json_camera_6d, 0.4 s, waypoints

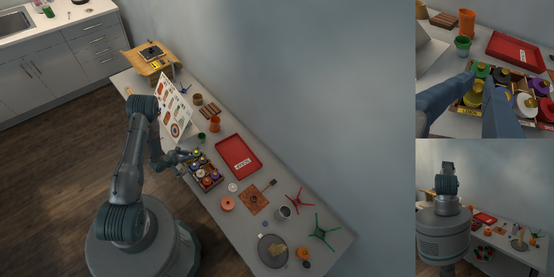R -107 111 1297, 63 -7 78, 59 69 -41, 19. Base. Camera 2090, 2 -53 -85
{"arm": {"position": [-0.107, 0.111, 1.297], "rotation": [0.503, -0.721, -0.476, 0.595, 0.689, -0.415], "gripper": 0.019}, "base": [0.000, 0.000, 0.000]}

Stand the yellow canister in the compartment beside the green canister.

{"arm": {"position": [-0.107, 0.117, 1.306], "rotation": [0.504, -0.722, -0.474, 0.596, 0.688, -0.414], "gripper": 0.001}, "base": [0.000, 0.000, 0.000]}
